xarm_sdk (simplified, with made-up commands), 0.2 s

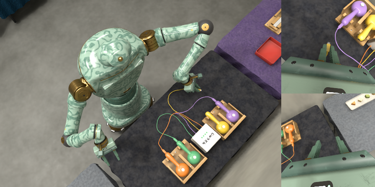R 496 -328 194, 68 -11 -72, -17 -99 -1, 50. L 459 345 79, 46 39 -79, 64 -77 -1, 12. Base. Camera 731 -228 1518, -31 18 -93, 62 78 -6
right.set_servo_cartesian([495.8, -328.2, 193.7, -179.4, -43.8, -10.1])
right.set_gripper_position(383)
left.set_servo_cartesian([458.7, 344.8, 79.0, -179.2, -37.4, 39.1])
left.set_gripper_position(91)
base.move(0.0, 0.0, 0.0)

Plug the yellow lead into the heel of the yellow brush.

right.set_servo_cartesian([496.0, -328.2, 193.6, -179.4, -43.8, -10.1])
left.set_servo_cartesian([479.2, 322.7, 73.5, -179.8, -37.2, 30.0])
left.set_gripper_position(0)
base.move(0.1, 0.0, 0.0)
